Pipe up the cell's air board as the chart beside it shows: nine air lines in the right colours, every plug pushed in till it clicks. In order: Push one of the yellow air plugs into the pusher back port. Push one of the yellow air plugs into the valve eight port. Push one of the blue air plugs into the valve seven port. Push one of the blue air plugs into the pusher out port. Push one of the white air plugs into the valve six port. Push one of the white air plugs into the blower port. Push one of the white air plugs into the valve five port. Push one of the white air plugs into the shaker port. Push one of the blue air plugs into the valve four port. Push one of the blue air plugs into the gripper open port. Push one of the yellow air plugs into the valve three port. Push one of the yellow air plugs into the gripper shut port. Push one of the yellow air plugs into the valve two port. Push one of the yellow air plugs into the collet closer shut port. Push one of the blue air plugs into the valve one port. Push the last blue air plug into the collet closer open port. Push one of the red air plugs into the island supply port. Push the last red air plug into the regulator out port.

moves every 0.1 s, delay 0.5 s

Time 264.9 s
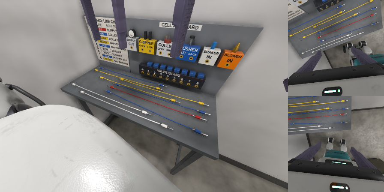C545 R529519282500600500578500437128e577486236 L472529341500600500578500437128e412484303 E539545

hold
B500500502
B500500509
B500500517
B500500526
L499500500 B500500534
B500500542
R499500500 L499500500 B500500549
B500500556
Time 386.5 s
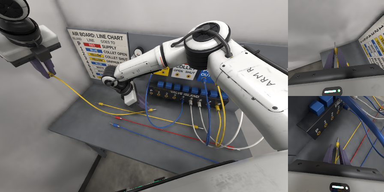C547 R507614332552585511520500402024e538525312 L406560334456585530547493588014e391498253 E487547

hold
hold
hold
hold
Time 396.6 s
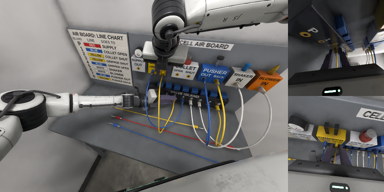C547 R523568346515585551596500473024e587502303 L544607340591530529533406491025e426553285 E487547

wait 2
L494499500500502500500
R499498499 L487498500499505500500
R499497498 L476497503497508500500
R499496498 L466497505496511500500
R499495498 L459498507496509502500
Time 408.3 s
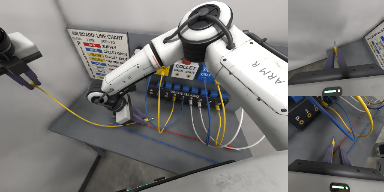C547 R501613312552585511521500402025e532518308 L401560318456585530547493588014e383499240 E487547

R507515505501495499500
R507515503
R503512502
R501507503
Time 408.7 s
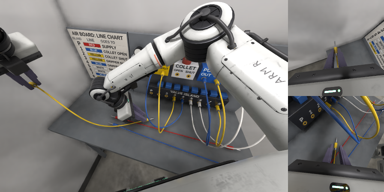C547 R502613315551585512523500403025e532518308 L401560318456585530547493588014e383499240 E487547

R500503504
R499504503
R499506501
R500504500
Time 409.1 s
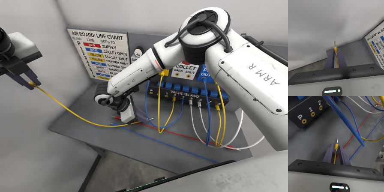C547 R504618317551585515527500404025e533520309 L401560318456585530547493588014e383499240 E487547

R500502500
hold
hold
R500502500500500501476
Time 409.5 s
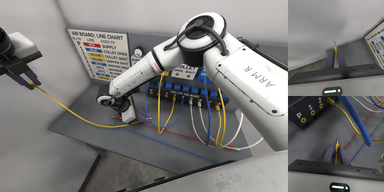C547 R504620318551585515527501404025e532522309 L401560318456585530547493588014e383499240 E487547

hold
hold
hold
hold
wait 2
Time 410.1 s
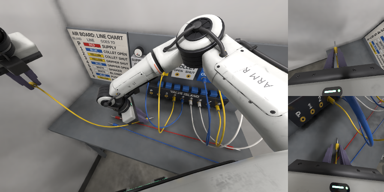C547 R504621318551585515527501404025e532522309 L401560318456585530547493588014e383499240 E487547

hold
hold
hold
hold
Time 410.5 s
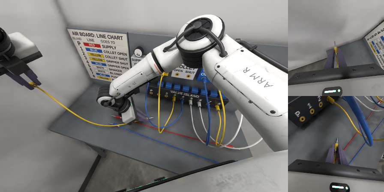C547 R504621318551585514527500404014e532523309 L401560318456585530547493588014e383499240 E487547

hold
R496497501 L498502500
R492489500500499501500 L496504499
R486477498500497502500e497484495 L493508500499500499500
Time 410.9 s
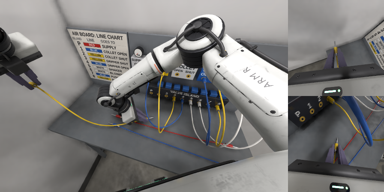C547 R504621318551585514527500404014e532522309 L401560318456585530547493588014e383499240 E487547

R481469499500496504500e500478494 L491512502
R477464502499493508500 L492516507499501498500
R477462505497490511500 L494517511500502498500
R478462506497487512500 L497517513500502498500
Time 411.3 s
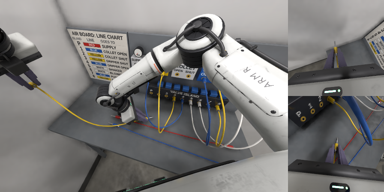C547 R503620318551585515527501404014e532522309 L401561318456585530547493588014e383499239 E487547

R479463506497486512500 L500516515
R482463506497485510500 L503516517501502499500e505502512
R485462505497485508500 L505515518
R488462504497484507500 L507514518502502500500
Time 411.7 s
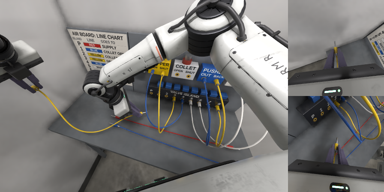C547 R494606318541589518536503407014e533514307 L398567320459586529548493588014e381502240 E487547

R490462504497483506500 L511514518502502500500
R494463503498483505500 L516513519503503500500
R499464503498483504500 L521512519505505499500
R506468502499484502500e519489496 L530513516507508498500
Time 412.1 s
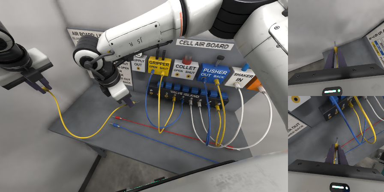C547 R485589321521596521555506417014e543505307 L398574327461587531550492586014e382504244 E487547

R513472502500485500500 L538514514509511496500
R518479502501488498500 L542513510509513494500e498506502
R522486502502492497500 L543512506509514492500e496507499
R524491502503495497500 L543510503509515491500e493510497
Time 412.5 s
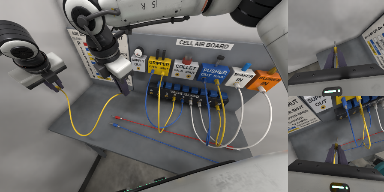C547 R482572322507598521574509433014e551500306 L404580335462586535553489584014e385506251 E487547

R524494502503496497500 L543509501508515491500e492513497
R525497501503497497500 L542508500508514490500e493514498
R525498502503498497500 L542509500507514490500e493515499
R526498502503499496500 L542508499506514489500e494516500
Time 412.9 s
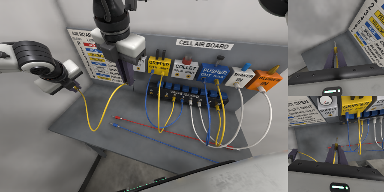C547 R488561323503597522586509450014e560496304 L420586340475582551565475571014e386509255 E487547

R526499501503499496500 L542508498506514489500e494518500
R525500501504499497500 L542507498506515489500e497518502
R526500501504499497500 L542507498505515489500e497520503
R526499501504498496500 L542507498504514488500e499520505
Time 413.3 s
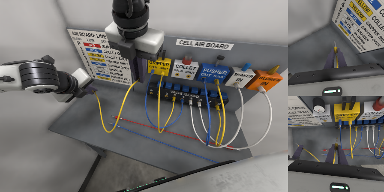C547 R499559324505596527589508456014e570495303 L439590341499577564574457552014e383514254 E487547

R526499502504498496500 L542508499504514488500e502521508
R526499502503499497500 L542508498503514488500
R525499502503499497500 L542508498503515488500
R526500501504499497500 L541508498502514488500
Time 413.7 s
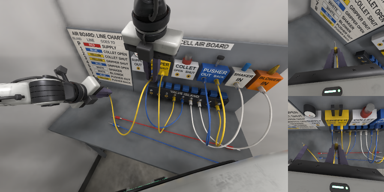C547 R510558325509594533591506458014e578494301 L458593340526569568575441531014e382521255 E487547

R526500501504499497500 L541507498501514488500
R526499502504498497500 L542507498501514488500
R526499502504498496500e520503489 L542508498500514488500
R526500501504498496500 L543509498499514488500
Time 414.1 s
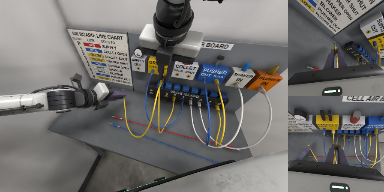C547 R522558325512591539592504461014e588495298 L477597339552558563568427512014e382530258 E487547

R526502501503497497500 L544509497498514488500
R525507502502496498500 L545511495498511489500
R523512503502496499500 L545512493498508491500
R516517502501496499500 L541510491499505494500
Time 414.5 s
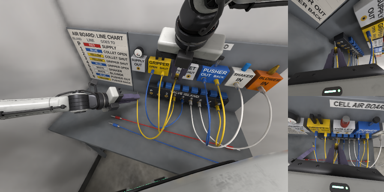C547 R534557326515588545593502464014e597497294 L496601338574546549554416497014e388538265 E487547

R509521502500497499500 L533508492499503497500
R504518502 L523505494
R501512501 L513502496
R500506500 L506500498
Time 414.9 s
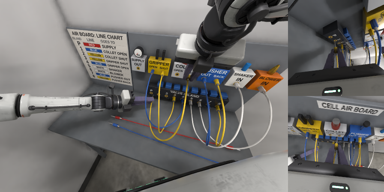C547 R545559327516585550595500469014e607502289 L516605336589533533538408491014e401543276 E487547

R500502500
hold
hold
R500499503501499501500 L501498503
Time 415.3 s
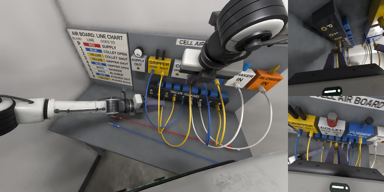C547 R549567327515585551596500472014e613508288 L529608333591529528533406491014e410552280 E487547

R499499507 L503496506500500499500
R500500508 L504497507
R501500508e500498499 L503499507
R502500508 L502500508
R502499508 L503500508
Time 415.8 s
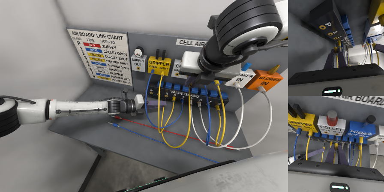C547 R549568328515585551596500472014e613509288 L530608333591529529533406491014e411552280 E487547

R502500506 L501500507
L500500503500499501500
hold
hold
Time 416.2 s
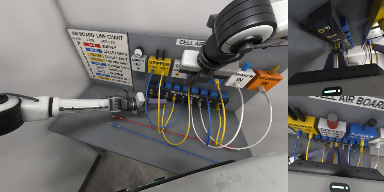C547 R549568331514585551596501473014e614509288 L531607336592529528532406491014e414551282 E487547

R502500507 L501500507
R504500513 L503500514
R505500517 L504500518
R506501519 L504500519
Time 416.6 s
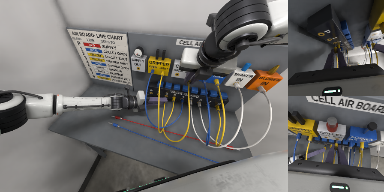C547 R549568333514585552596501473014e614510288 L532607338592529528533406490014e416550283 E487547

R505501519 L504500519
R505501517 L504500517
L503500514
R503500511
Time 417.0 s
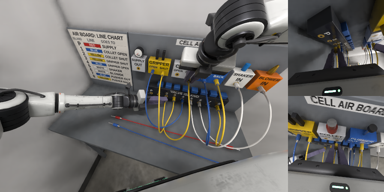C547 R550568336514585551596500473014e615511288 L533607341592529528533406491014e419549284 E487547

R501500505 L501500507
R499500499 L499500502
R499500497 L499500501
L499500501
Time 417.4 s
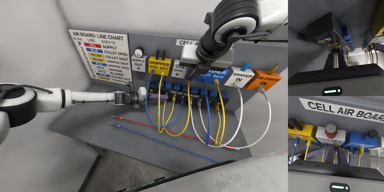C547 R551568340514586550596500473014e615512289 L534607344592529527533406490014e423548287 E487547

hold
hold
hold
R500500498499500500515 L499500501500499500514
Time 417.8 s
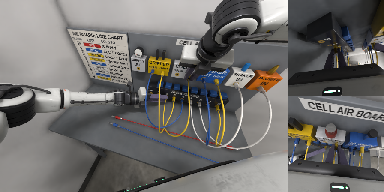C547 R551568339514585551596501473014e615511288 L533607343592529527533406491014e421548285 E487547

R499500497499500500511 L499500501500499500511
hold
R499500497
hold
hold
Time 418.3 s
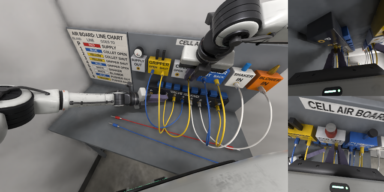C547 R551568338514584552596501473014e615511288 L533607343591529528533406491014e421548285 E487547

hold
hold
hold
R500499500 L494499499500502500500
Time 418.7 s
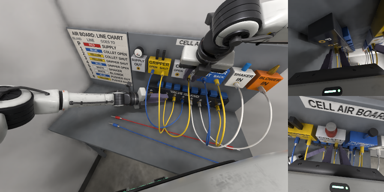C547 R551568338514585551596500473025e615511288 L533607344591529529533406491025e421548285 E487547

R500497499 L487497500499504500500
R499495497 L478496503497508500500
R498494496 L470497504496511501500
R497492495500501500500 L465498505496509503500e499485500
R496490494500502500500 L465499505497503505500e487491496
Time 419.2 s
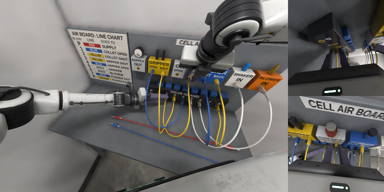C547 R551568338514585551596501473025e615511288 L533607343591529528533406491025e420549285 E487547

R493489493500504500500 L466498503500495508500
R492488492500505500500 L470497499502489510500
R492489490500505500500e487484503 L475497495502486511500
R492491489499506500500 L480497492502485511500
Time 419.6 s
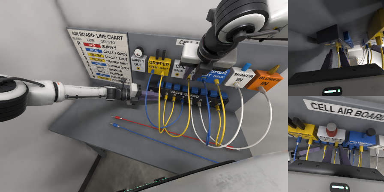C547 R550566336514585551596501473025e615510288 L522606345594531516533406491025e421541286 E487547

R494493489498507501500 L483498490501485511500
R495495489498508501500 L484499488500486511500
R497496488498508501500 L486499487499486511500
R499498487498507502500 L486499487499485511500
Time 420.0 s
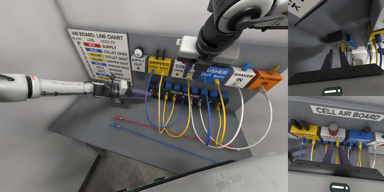C547 R547561333517585550594501467025e611506289 L508605345587542525545411495025e412534282 E487547

R502499487498507503500 L486499487498485511500
R503500487497507503500 L486499487498485511500
R504500487497507503500 L487499488497485511500
R504500487498507503500 L487499488496485510500
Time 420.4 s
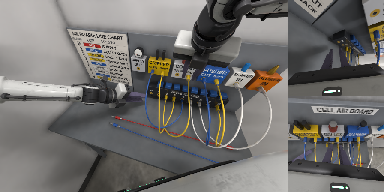C547 R545558328521586546590501457025e606501291 L500604340571555544559420506025e401526275 E487547

R505501486498507503500 L487499487496485510500e513489506
R505501485497507503500 L486499486496485511500e518489508
R504501486497507504500 L486499487495485510500
R505501486497507504500 L486499487494485510500
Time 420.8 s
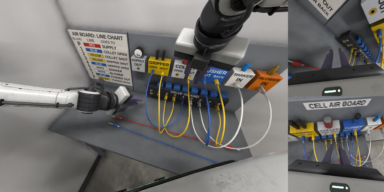C547 R545558322522589541585503447025e605500290 L494603334549567556568431523025e398523273 E487547

R505501486498507503500 L487499487494485510500
R505500486498508503500 L487500486493485509500
R504500486498507504500 L486501486492485508500e523488505
R504501486498507504500e509501491 L486502486492485509500
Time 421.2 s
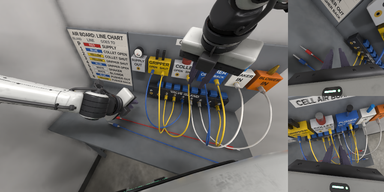C547 R547558316522591535578505438025e607500289 L488603328525576560571444543025e404518275 E487547

R505501486498507504500 L486504486491486509500
R505501486498507504500 L485506485491486508500
R504501487498506504500 L485510485490486507500
R504501488498506503500 L485513485489487507500
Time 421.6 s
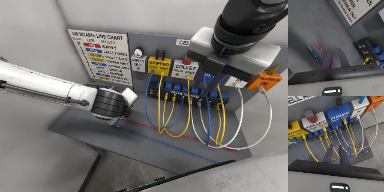C547 R549558310521593530570507429025e610501286 L482602322500584555565459563025e414513278 E487547

R504500490499505502500 L484517485488488507500
R502500492499504502500 L485519485488489506500
R501500494 L488515488491491504500
R501500497500502501500 L492510492494494503500
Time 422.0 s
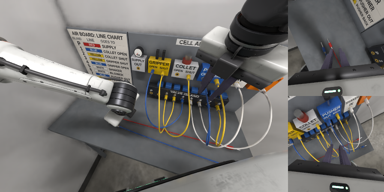C547 R551558303517595526562510422025e614502283 L475604316478589541553476581025e422510281 E487547

R501500499500501501500 L496505495
hold
L500500500
hold
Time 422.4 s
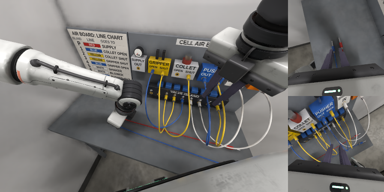C547 R553558299516596523556510418025e616503281 L469611309464591519539496592025e427515284 E487547

hold
hold
L497508502499499500500
L494516503499498500500
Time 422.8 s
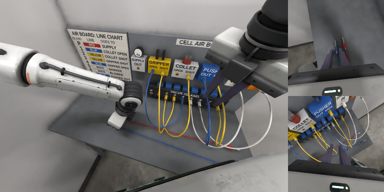C547 R553558299515596523555511417025e617504280 L467613307462591515536500593025e427517284 E487547

L494520503
L496518502e501507502
L498510501
hold
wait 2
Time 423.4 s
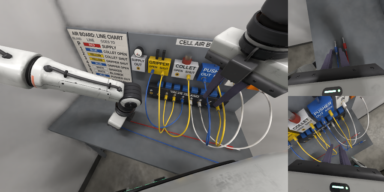C547 R553558299515596523555511417025e617504280 L466617308462591513534501594025e427520285 E487547

L500502500500500500476
R500500500
hold
hold
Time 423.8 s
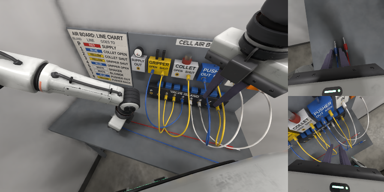C547 R553559299515596523555511417025e617504280 L465621309462591513534501594024e427522286 E487547

hold
hold
hold
hold
R494500502 L493495501
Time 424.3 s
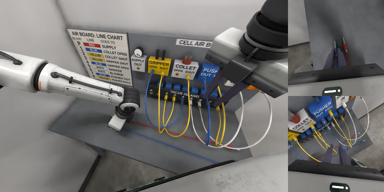C547 R553559299515596523555511417025e617504280 L465621309462591514534500594014e427521286 E487547

R487500504 L486487503
R478500506 L478475507
R470500508e472480515 L472467508
R464500510e465478516 L467463509501500501500
R462500511 L465462510501501501500
R461500511 L465462511501502502500
R460500511 L464463511501502502500
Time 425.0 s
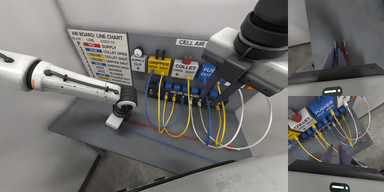C547 R550559299515596522555511417025e615502282 L462619310462591514534500594014e424520284 E487547

R460501511 L463464511502502503500e476482475
R461502510500501500500 L463464511503502503500e479483475
R462503508500502500500 L463463511503503503500e480486475
R461505507500503500500 L463463511502503503500e480489475
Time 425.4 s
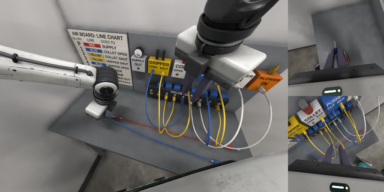C547 R536559304516596522555510417025e600494289 L448603314462591515535499594014e411510276 E487547

R461508504500505500500 L463464511502503503500e482492476
R463512501500507499500 L463464512503503503500e484494476
R468515496500509499500 L463464512503503502500e485495477
R473518492500511499500 L464465510503503502500e487496479
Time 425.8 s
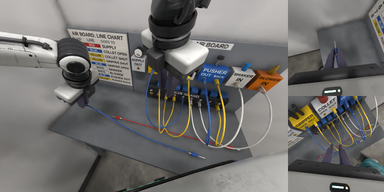C547 R518559308516596522555510417025e582490296 L432587319460589519538498592014e400503265 E487547

R480520489499513498500 L468472509503502502500e490498484
R486522487498513498500 L474483508502501502500e493500489
R491522485499513498500 L484499505501501502500
R495522484499514498500 L493512502
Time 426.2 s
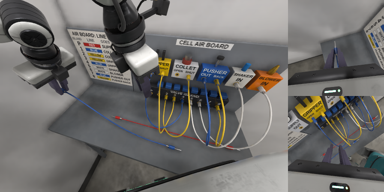C547 R501563310519596520548508413025e562489299 L415570324458587525543496590014e392499254 E487547

R497523484498514498500 L497515501
R498524484498513498500e486508501 L498511501500500499500
R500525485498513497500e486508501 L498507501
R502527485498513496500 L497502501500500499500
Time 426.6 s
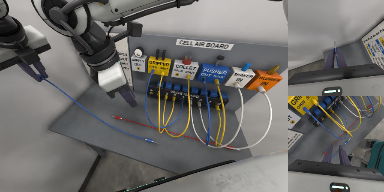C547 R491571306526596514531505405025e547492300 L401559328457585529546493588014e387498247 E487547

R504529488498513496500 L497500501500500499500
R507531491498512495500
R510534495499511493500
R513535498499510492500 L501500500
